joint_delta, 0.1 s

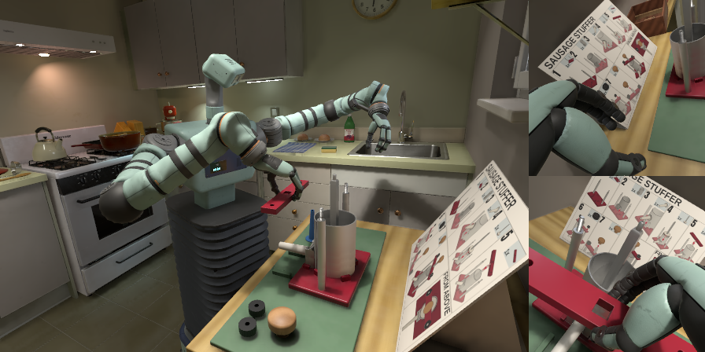R joints 69 53 -31 110 104 -96 77, 511 -98 214, -13 31 -94, 93 37 -1, 31, tips 12 17 105, 18 60 106, 4 61 105. L joints 80 92 -53 97 141 -75 28, 509 300 262, -15 -31 -94, -91 42 0, 39, tips 13 -13 104, 18 -65 106, 4 -65 105. Torso joints 226. Base. Camera 976 -551 448, -74 61 -28, 65 76 -6

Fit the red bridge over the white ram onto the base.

R594470476405528472500485t503527492i499482495m500491497 L499500500500501500499501t500500500i500499500m500499500 B500500500
